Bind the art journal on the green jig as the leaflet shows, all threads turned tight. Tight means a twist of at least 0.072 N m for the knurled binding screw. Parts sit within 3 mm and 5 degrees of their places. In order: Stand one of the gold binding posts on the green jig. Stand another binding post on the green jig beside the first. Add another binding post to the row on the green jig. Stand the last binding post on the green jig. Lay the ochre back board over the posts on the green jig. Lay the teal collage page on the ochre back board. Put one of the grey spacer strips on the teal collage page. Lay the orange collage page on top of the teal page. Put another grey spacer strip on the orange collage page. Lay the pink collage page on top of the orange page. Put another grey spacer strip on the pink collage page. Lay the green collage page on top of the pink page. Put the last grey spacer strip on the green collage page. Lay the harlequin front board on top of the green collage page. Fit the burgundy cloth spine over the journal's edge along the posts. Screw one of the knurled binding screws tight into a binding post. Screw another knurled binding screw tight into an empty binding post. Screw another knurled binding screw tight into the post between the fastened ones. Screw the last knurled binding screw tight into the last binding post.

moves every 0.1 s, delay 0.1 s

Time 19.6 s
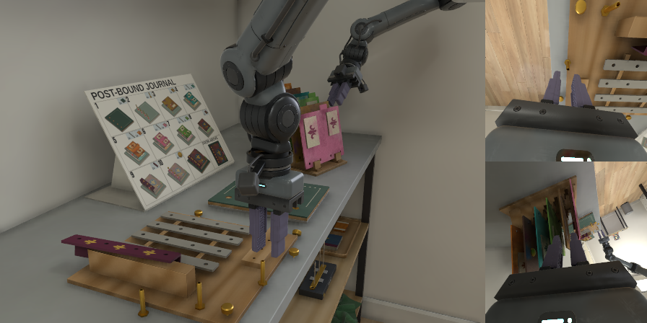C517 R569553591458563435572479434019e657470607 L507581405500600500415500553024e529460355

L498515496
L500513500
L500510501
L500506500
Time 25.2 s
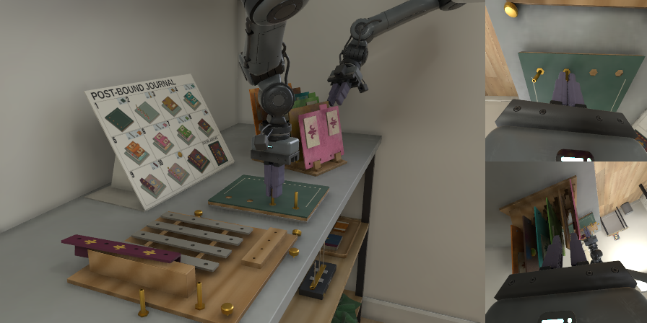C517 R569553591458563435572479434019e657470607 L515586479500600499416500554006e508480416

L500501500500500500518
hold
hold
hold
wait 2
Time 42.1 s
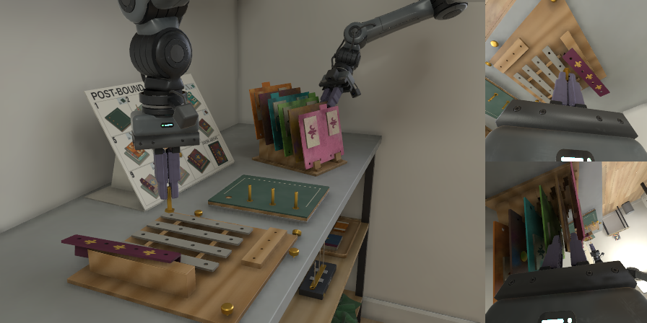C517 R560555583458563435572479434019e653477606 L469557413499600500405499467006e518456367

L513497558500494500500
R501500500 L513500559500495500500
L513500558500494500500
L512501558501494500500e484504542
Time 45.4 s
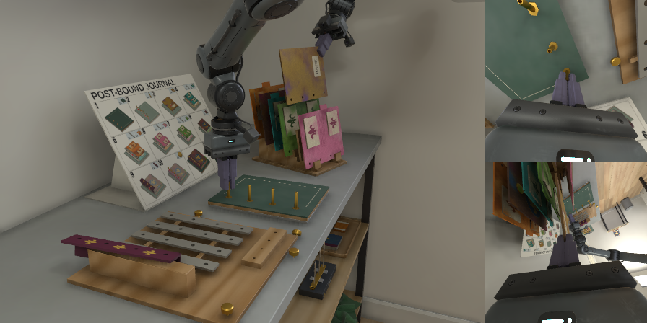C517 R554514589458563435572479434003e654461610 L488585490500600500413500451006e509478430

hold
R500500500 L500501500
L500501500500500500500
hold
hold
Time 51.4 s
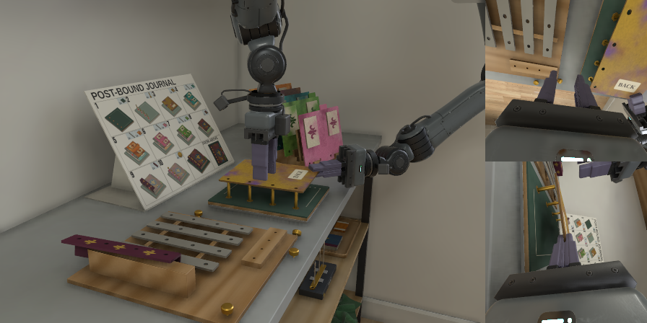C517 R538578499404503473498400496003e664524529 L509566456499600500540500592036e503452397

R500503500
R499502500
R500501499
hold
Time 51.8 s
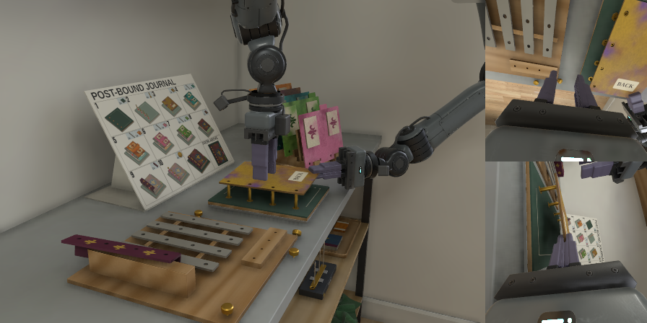C517 R538579499404504472497400496003e663525529 L509566456499600500540500592036e503452397

R501500500
R501500501
hold
R499500501
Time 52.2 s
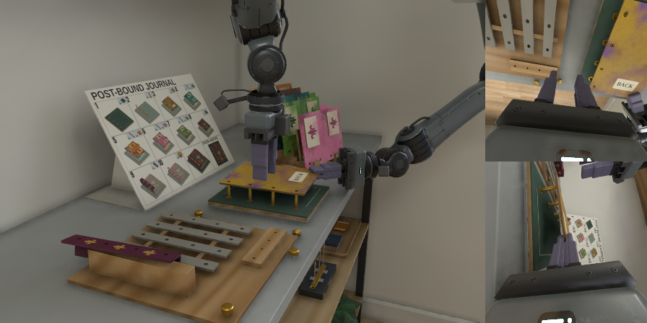C517 R538579499404504472497400496003e663525529 L508566456499600500540500592036e503452397

hold
R499500500
hold
R500501499500500501500
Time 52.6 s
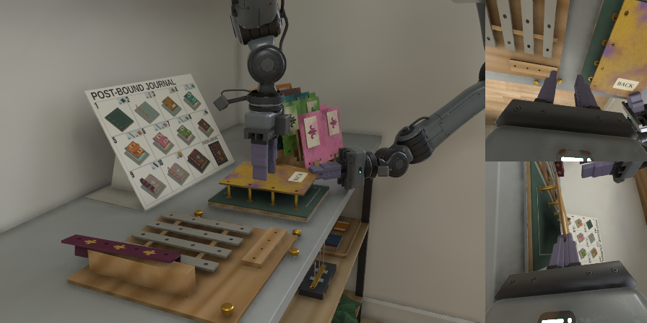C517 R538580499404504472497400496003e663525529 L508566456499600500540500592036e503452397

R500504500
R500506500
R500506500
R500505500
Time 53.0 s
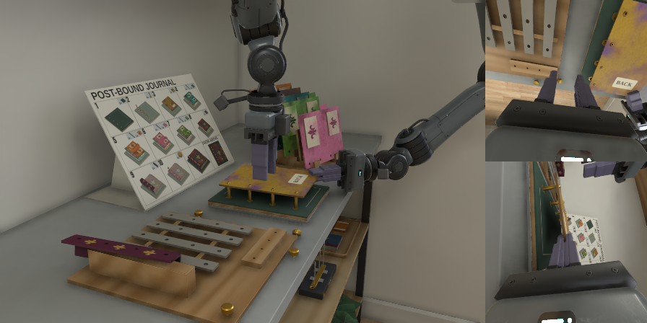C517 R538581499404503472498400496003e662525529 L508566456499600500540500592036e503452397

hold
hold
hold
L499506509
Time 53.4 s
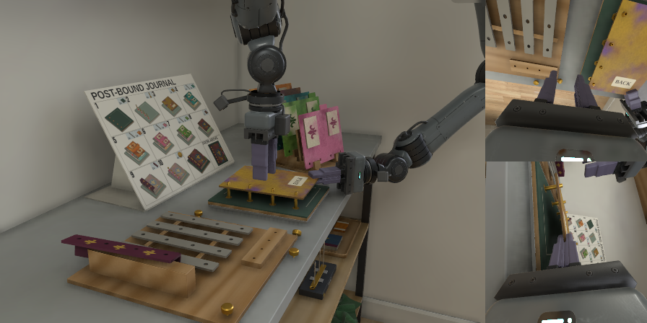C517 R538582499404502472499400497003e661525529 L508566456499600500540500592036e503452397

R501501500501500499516 L497513520
L496520532
L495524537500500499500
R500501500 L496522533
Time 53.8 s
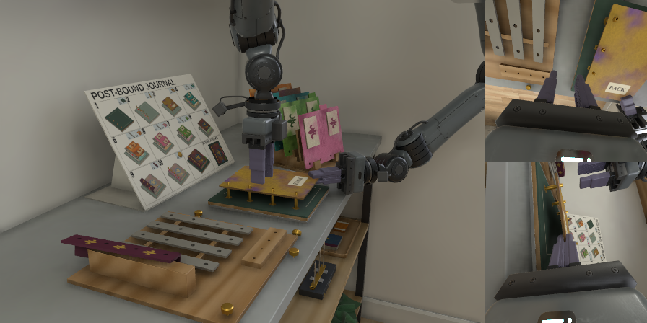C517 R538582499404503472498400497004e661525529 L507571464500600500540500592036e502456406

L496517524
L498516512
L499517503
R499501499501500498500 L500516499
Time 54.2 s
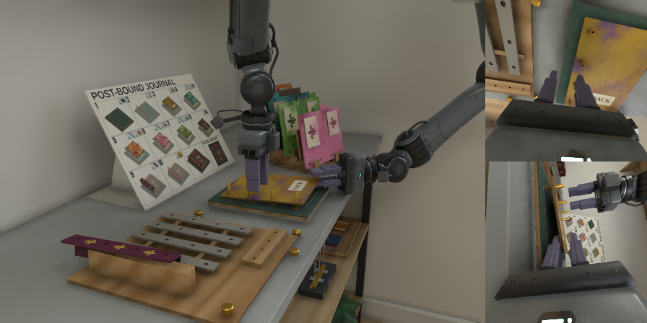C517 R538583499404503472498400496020e661525529 L506580475501600500540500591036e503463418

R499503500501500496500 L500513499
R500505501502500494500 L500511500
R503506501502500493500 L500510500
R509504502501500495500e509496504 L500507500
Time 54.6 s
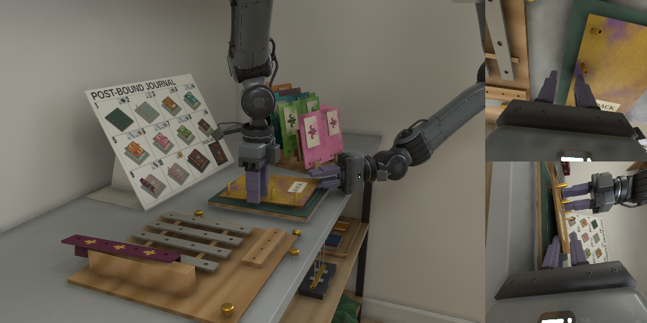C517 R538584499404509472492400494020e662525529 L505586475501600500540500592036e504467420

R514503504501500497500 L500504500
R517501505 L500503501
R517500505
R513500504 L500502500
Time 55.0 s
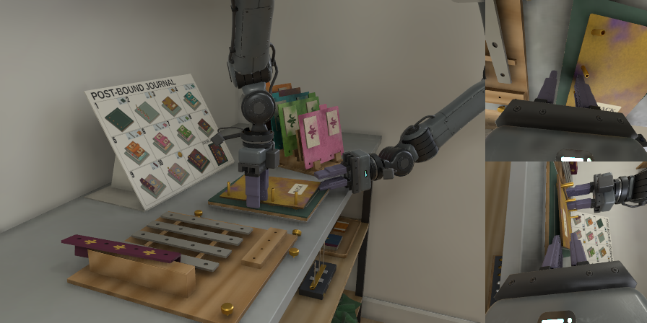C517 R543585501405515472487401492020e667523530 L505589475501600500540500592036e504469420

R508500502 L500502500
hold
hold
hold
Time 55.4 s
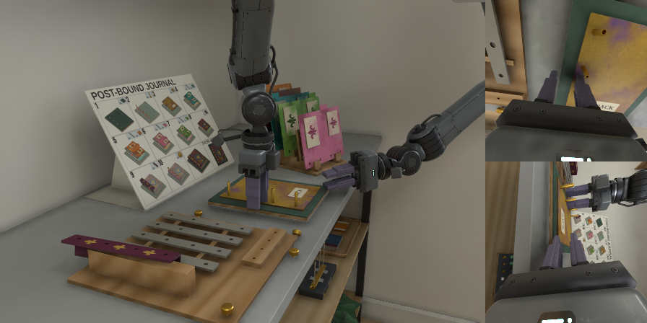C517 R547585502405515472487401492019e670522531 L506589475501600500540500591036e504469421

R504495504 L500496500
R509489509501500499500 L500490499
R514483519504498499500 L500481498
R517477529506497500500 L501474495
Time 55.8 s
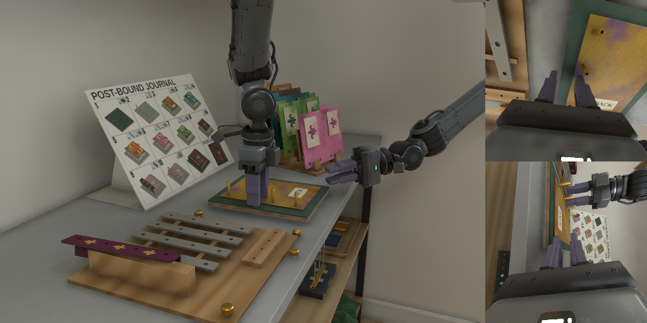C517 R550582505405516472486401491019e673520533 L506586475500600500540500591036e504468420

R519473540509495500500 L502470486e495478482
R522473545512492499500 L504468475
R525474545517490499500 L504471467
R530475542520487500500 L505476466
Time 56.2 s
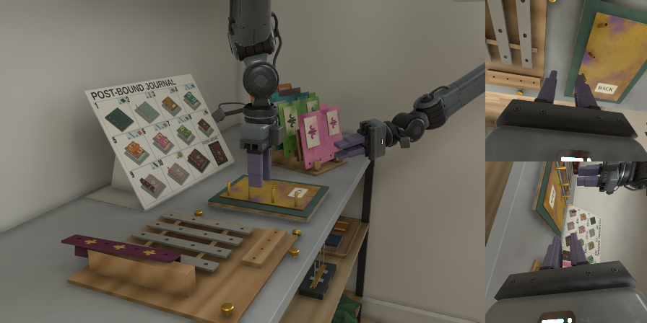C517 R559570523409522466487405473019e684511548 L507573467500600501540499592036e502458410

R535476541523484501500 L505483472499500500500
R538477541525481502500 L503490484
R539477540525480502500e504435561 L502496493
R538477539524479503500e498430555
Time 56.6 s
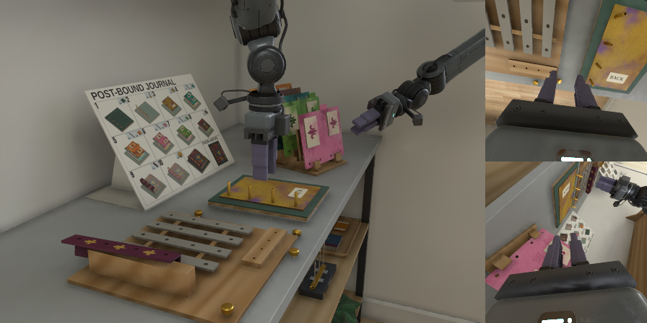C517 R575559541419536454500421439019e691490573 L509566456500600500540500592036e503453397

R533480534521480504500e499443534 L500500500
R528483529517482504500e510469504
R529484528516482504500e522494479
R533482535517479505500e521504475 L500500499
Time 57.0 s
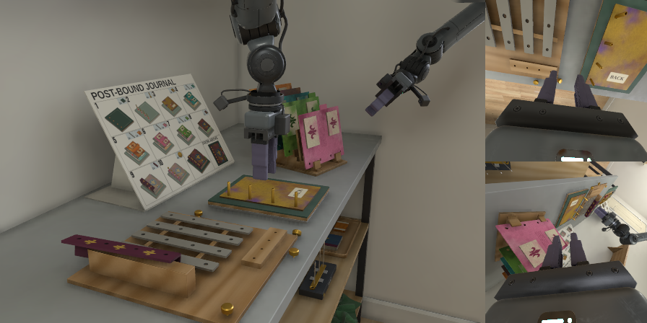C517 R589551556432548444525443421019e693466588 L509566456500600500540500592036e503452397

R530481541517478505500e508505489
R515485544515480504500e492506507
R499492544512483504500e478512519
R481498544508487504500e465514529
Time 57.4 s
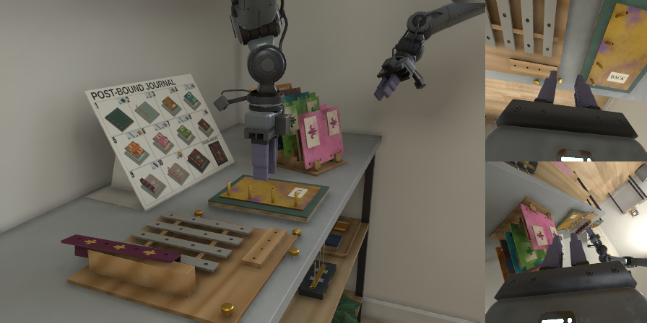C517 R598544573447558438553466422019e696468583 L509566456500600500540500592036e503452397

R470502542505491502500e457503537
R472503534503494501500
R477503525502496501500
R479503520502497501500
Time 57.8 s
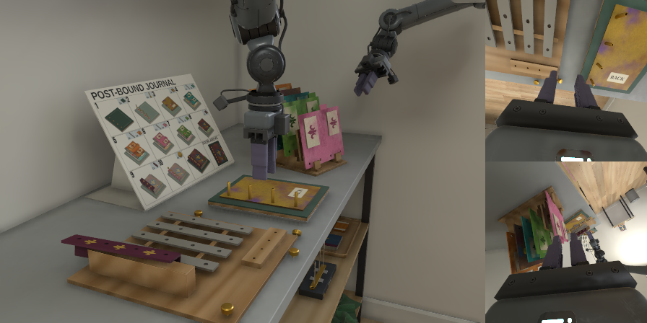C517 R586544591454560435565473429019e676467600 L509566456500600500540500592036e503452397

R479502519503497501500
R481502516502497501500
R483502511501498501500
R483503508501499501500e484511503
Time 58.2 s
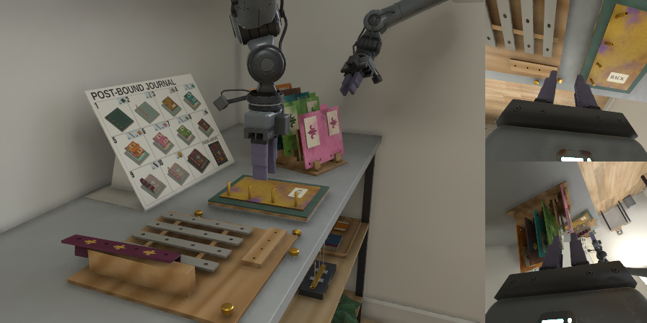C517 R578545597456562435568476431019e667462606 L509566456500600500540500592036e503452397

R482503507501499500500e483516501
R481502508501499500500e481517501
R479503507501498500500
R469504507502498500500
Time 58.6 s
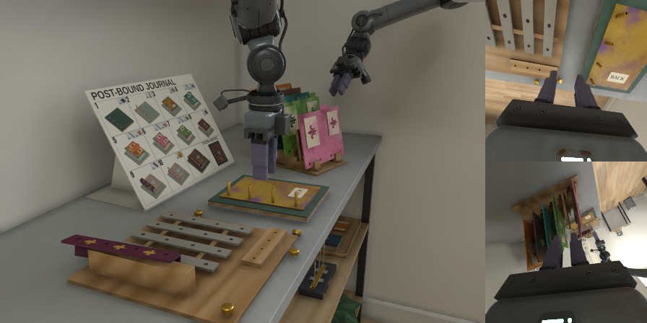C517 R570546600456562435569477432019e659469607 L509566456500600500540500592036e503452397

R461504507502498501500
R467502505501498501500
R479501504e475502503
R490501502e488497503
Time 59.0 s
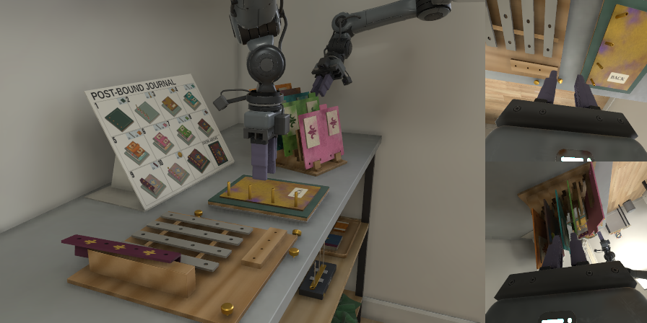C517 R556547603457563435572479433019e643477607 L508566456500600500540500592036e503452397

R497500501
R500500500500500500500
hold
R500500500
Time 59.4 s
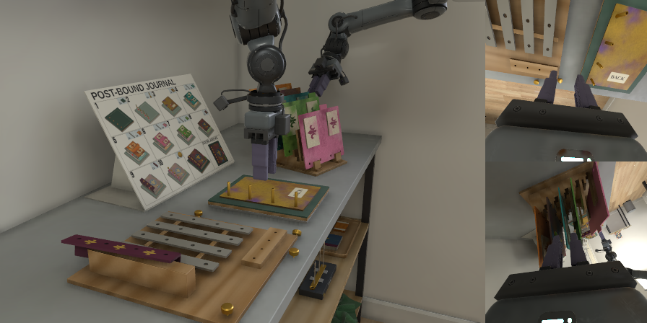C517 R554547603458563435572479433019e640476608 L509566456500600500540500592036e503452397

hold
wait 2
R496498497
R492497493
R490496491e499497502
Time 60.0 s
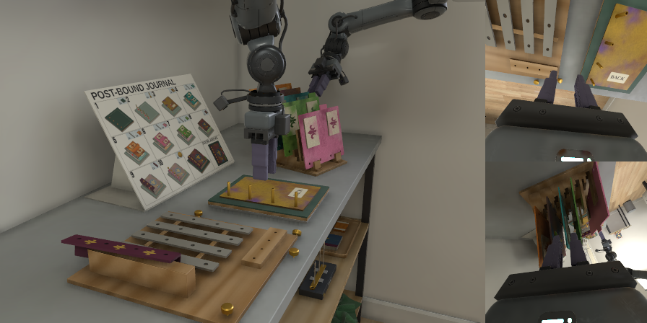C517 R554547603458563435572479433019e640477608 L509566456500600500540500592036e503452397

R491497491500499500500e499496501
R492502491
R493508490
R494509490
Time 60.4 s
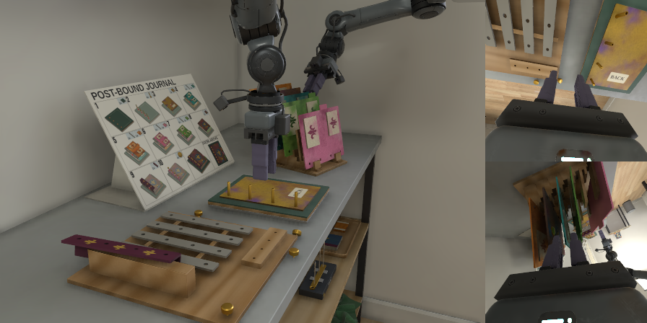C517 R549547598458563434572479434019e638477608 L509566456500600500540500592036e503452397

R495508491
R495506493
R497505495
R498503498
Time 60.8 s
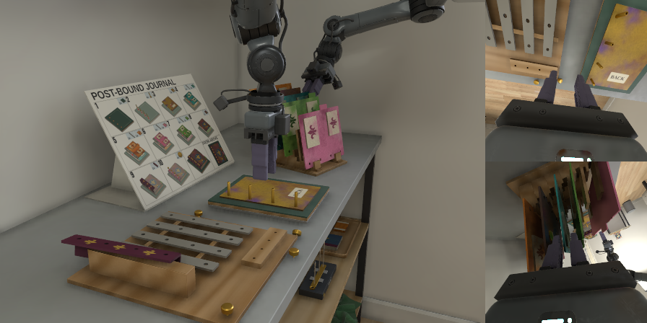C517 R547550595458563434572479434019e638479607 L509566456500600500540500592036e503452397

hold
hold
R500500500500500500481
hold
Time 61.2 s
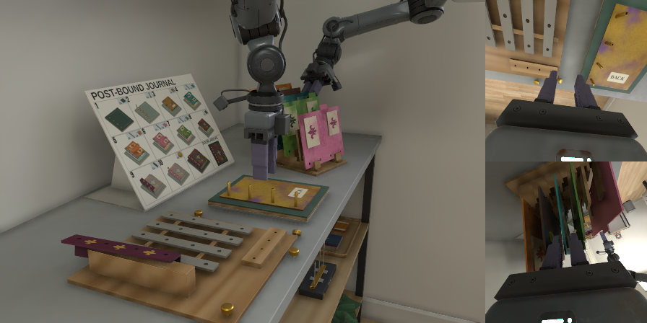C517 R547551594458563434572479434019e637480607 L509566456500600500540500592036e503452397

hold
hold
hold
R499500501501501500500
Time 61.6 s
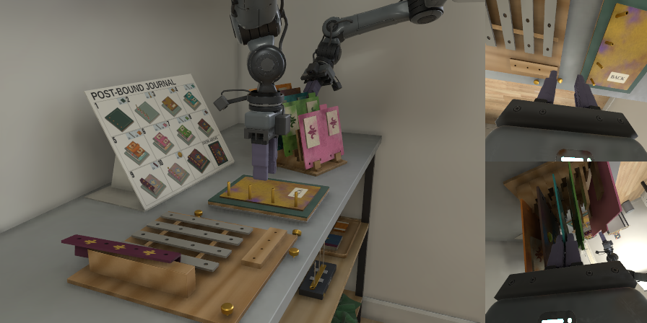C517 R547551594459563433573478435008e637480607 L509566456500600500540500592036e503452397

hold
hold
hold
R498496503
R497490503
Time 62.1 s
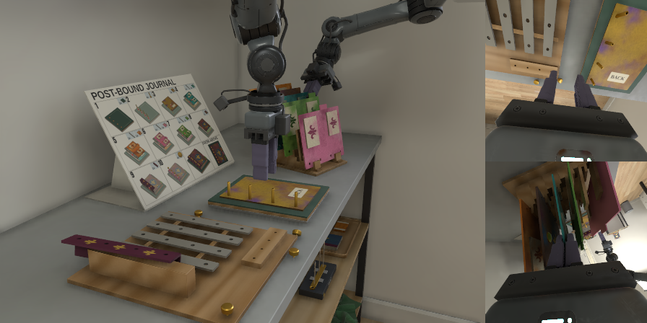C517 R547550593460563433573478435008e636479607 L509566456500600500540500592036e503452397

R494477506
R492465508
R489453509501502502500e507478508
R487446507500502503500e507472510
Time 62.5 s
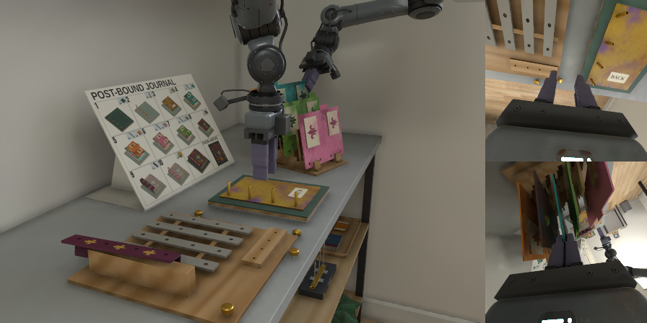C517 R546539595461563433573477435008e637476608 L509566456500600500540500592036e503452397

R484444499498501505500e505476508
R481447488495501507500
R479457472490499508500
R476467460486498508500
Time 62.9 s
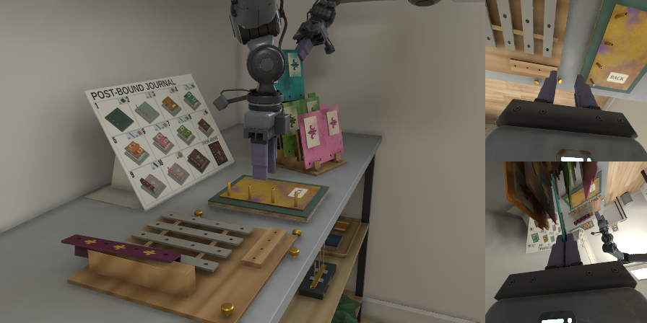C517 R538516592455556431574480436007e638467611 L509566456500600500540500592036e503452397

R477478452484498506500
R482489449482499504500
R492499448481500501500
R501506449481501499500
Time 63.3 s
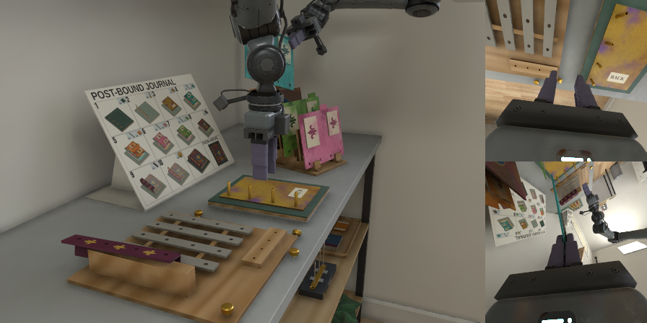C517 R530508570454534418577470444007e636475609 L508566456500600500540500592036e503452397

R505512449483503498500
R504516448485504497500
R496517448487505496500
R489517450487505496500
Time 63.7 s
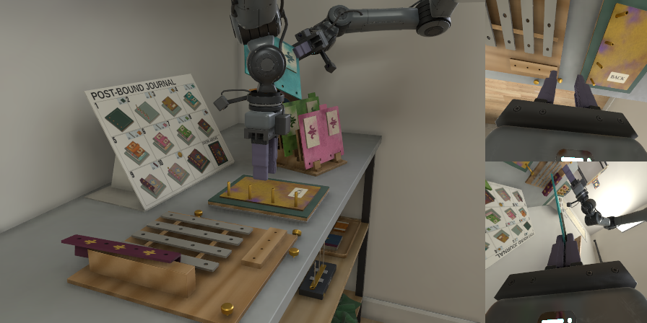C517 R531514547451515414573453450007e642489601 L509566456500600500540500592036e503452397

R492521456486506495500
R500528461486508494500
R511535466484510493500
R518539470481512491500
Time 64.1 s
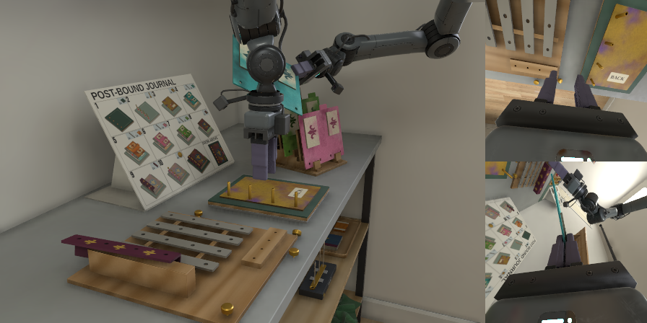C517 R529524528442502418563437454007e644504589 L509566456500600500540500592036e503452397

R518542471478515489500
R515544470476517487500
R512545472475519485500
R510546477475521483500
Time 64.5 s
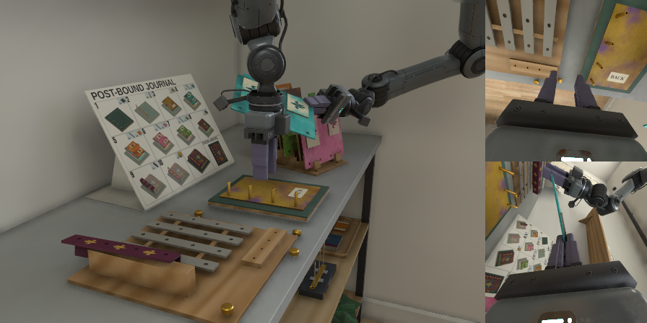C517 R536543515423489437539413468007e659516568 L509566456500600500540500592036e503452397

R509547482477521484500
R508545485480519486500e513506444
R505540487485514489500
R502534488491509493500
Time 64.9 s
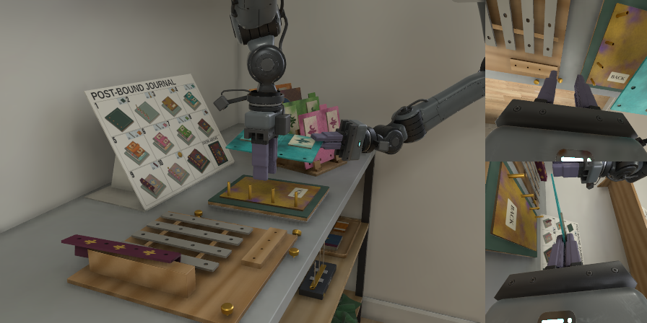C517 R540564507406493466510401493007e668521540 L509566456500600500540500592036e503452397

R499523491496504497500
R498512494
R498505498
hold
